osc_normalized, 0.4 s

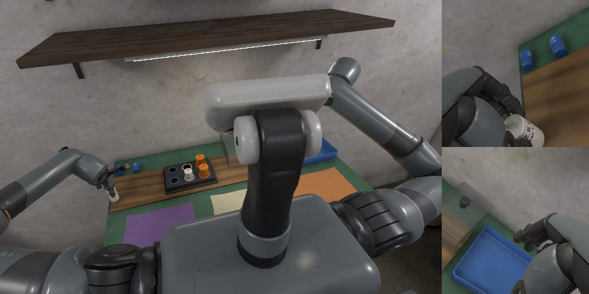R 500 -344 291, 0 0 -100, 100 0 0, 96, tips 17 -13 122, 29 106 124, 6 107 125, -18 107 121. L 578 364 72, 0 0 -100, -94 -34 0, 24, tips 16 -24 124, 25 -65 125, 6 -65 124, -13 -41 58. Base. Camera -110 88 715, 78 -18 -61, -25 -97 -4

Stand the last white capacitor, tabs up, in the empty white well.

[0.000, 0.000, 0.000, 0.000, 0.000, 0.000, -1.00, 0.000, 0.000, 0.000, 0.000, 0.000, 0.000, 0.000, 0.000, 0.000, 0.000, 0.000, 0.000, 0.040, -0.146, 0.244, 0.000, -0.002, 0.029, 0.80, -0.005, -0.007, -0.005, -0.001, 0.011, -0.005, 0.000, 0.000, 0.000, -0.001, -0.006, -0.006, 0.000, 0.000, 0.000]
